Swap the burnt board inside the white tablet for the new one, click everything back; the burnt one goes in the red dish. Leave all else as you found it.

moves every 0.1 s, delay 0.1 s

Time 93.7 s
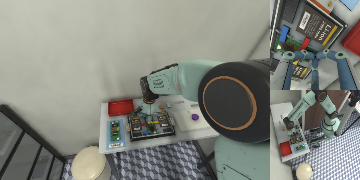C543 R520644355499600505486495599006t500489633i511507633m492505632e542531284

R499497500
R500495500
R500494500
R500493500
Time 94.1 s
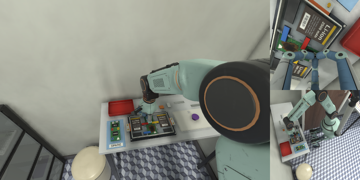C543 R520642355499600505486495599006t500489633i511506633m492505633e542530283

R500493500
R500493500
R500492500
hold
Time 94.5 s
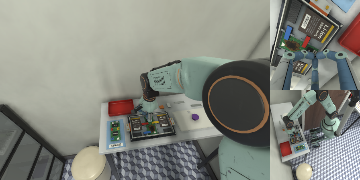C543 R520639354499600505486495599006t500489633i511506633m492505633e542529282

hold
hold
R514500506t500515488i480488482m519489482
R529500512t500513490i483490486m516491486
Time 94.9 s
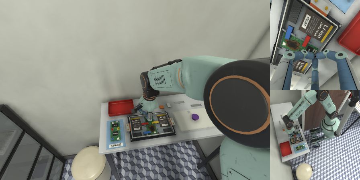C543 R520638355499600505486495599006t500489633i511506633m492505633e543529282

R540500516t500511492i485491488m513492489
R546500519t500510493i487492490m512493490
R548500520t500509494i488493491m511494492
R548501520t500508494i489493492m510495492
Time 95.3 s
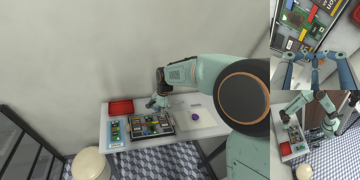C543 R538638362499600505486495599006t500489633i511506633m492505633e548530284

R549500520i490494493m509495493
R548501520t500507495
R545506519i491494493m508495493
R539513516m508496494
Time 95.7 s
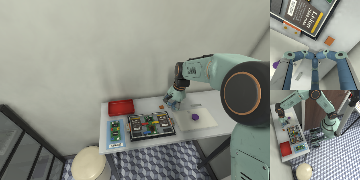C543 R560638371499600505486495599006t500489633i511506633m492505633e556535290

R525518510t500506495
R510520504
R501513501
Ri491495494m507496494
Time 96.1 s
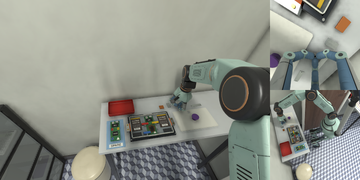C543 R569646374499600505486495599006t500489633i511506633m492505633e560541295

R500501499500500500500t500506496
hold
R500501500t500505497i494496496m506497496
Rt500502499i498499499m502499499
Rt500499500i501500500m499501500
Rt500496500i503502500m497502500
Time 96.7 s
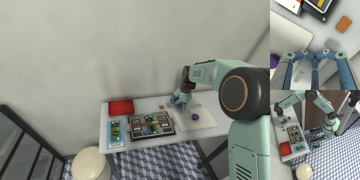C543 R569646374499600505486495599006t500489633i511506633m492505633e560541296

Ri504502500m496502500
Rt500497500i502501500
hold
Rm498501501
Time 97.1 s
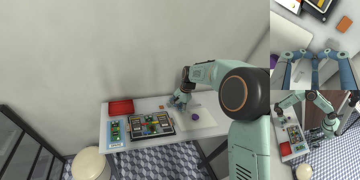C543 R569646374499600505486495599013t500485633i514508633m489507632e560541295

R500499500
R500491500499500500500m499501501
R500481500498500500500
R500477500497500499500
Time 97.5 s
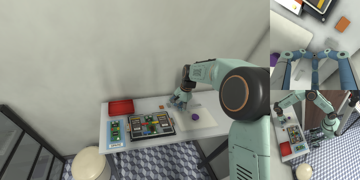C543 R569643374499600504486496599014t500485633i514508633m487508633e560541295

R500479501496500499500
R500487501
hold
hold
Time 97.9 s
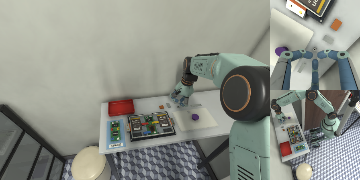C543 R569636374500600500486500599014t500485633i514508633m487508633e560540294

hold
Rt500498502i502501502m497501502
Rt500484511i514508511m485508511
Rt500462517i535520517m464520517
Rt500449512i545526512m455526512
